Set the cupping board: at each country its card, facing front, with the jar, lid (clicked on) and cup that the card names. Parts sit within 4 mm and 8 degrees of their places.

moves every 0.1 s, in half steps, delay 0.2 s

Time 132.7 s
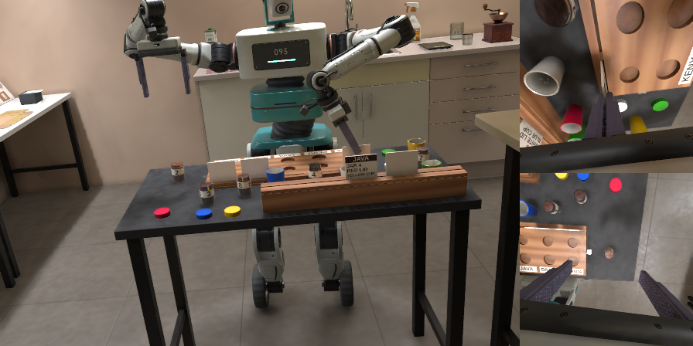C521 R417585655500600500400500509128e384550714 L566643637543590499500501600003e604555658

L500504503
L500488503
L501486501
L501490501
hold
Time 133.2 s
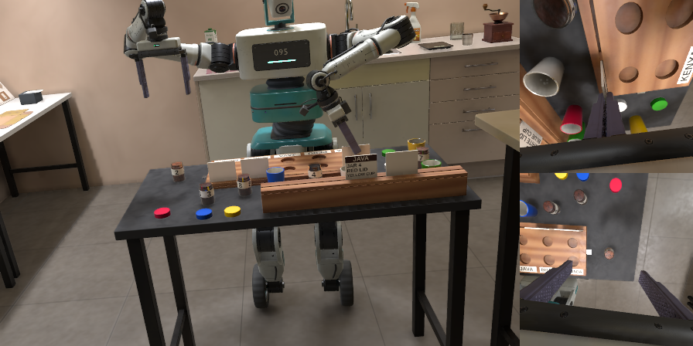C521 R417586654500600500400500509128e385550714 L566642637542591500500500600003e605554659

hold
L499504499
L499508499
L500510497
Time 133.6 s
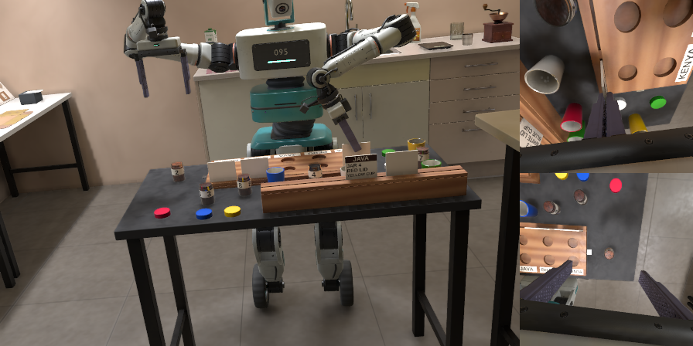C521 R417585655500600500400500509128e385550714 L566641638542591500500500600003e604554659

L500508500
L501504504
L500502506
L500502503
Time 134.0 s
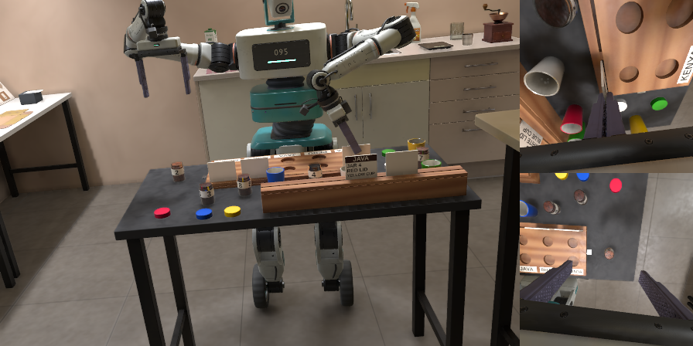C521 R417585655500600500400500509128e385550714 L566643637542591500500500600003e604555658

L500506500
L500514497
L502520496e495504497
L500522497
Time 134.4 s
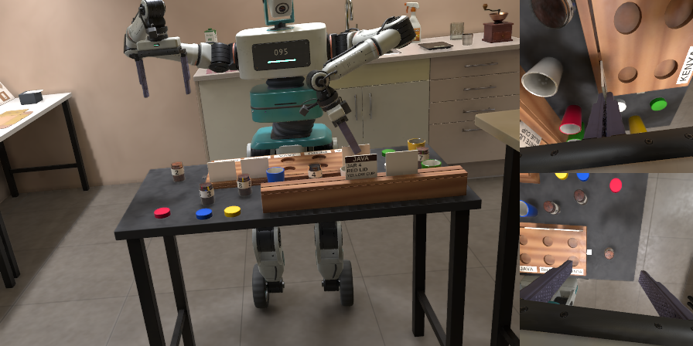C521 R417585655500600500400500509128e384550714 L566643638543590500500500600003e604555658

hold
hold
hold
L500504497
